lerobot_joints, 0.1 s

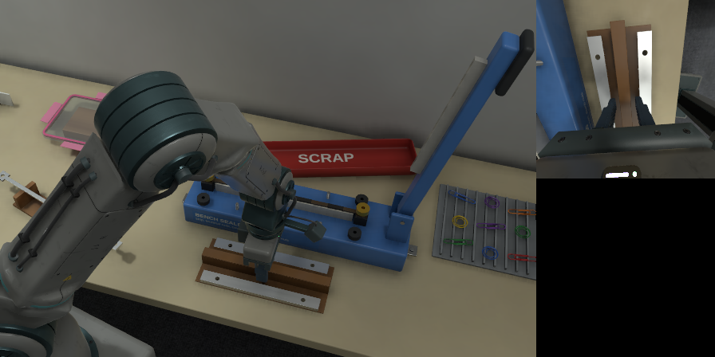R joints 58 31 33 126 -35 32 -100, 406 -202 29, 0 -1 -100, -98 -20 0, 34. Torso joints 497. Base. Camera -138 -466 951, 60 29 -75, 45 -89 2
{"j1.pos": 58.2, "j2.pos": 31.4, "j3.pos": 33.4, "j4.pos": 126.0, "j5.pos": -34.8, "j6.pos": 31.5, "j7.pos": -99.9, "grip.pos": 31, "t1.pos": 497.0, "forward.pos": 0.0, "left.pos": 0.0, "turn_left.pos": 0.0}

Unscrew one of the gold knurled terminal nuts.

{"j1.pos": 61.7, "j2.pos": 27.8, "j3.pos": 37.5, "j4.pos": 125.3, "j5.pos": -30.5, "j6.pos": 35.6, "j7.pos": -103.6, "grip.pos": 31, "t1.pos": 497.1, "forward.pos": 0.0, "left.pos": 0.0, "turn_left.pos": 0.0}
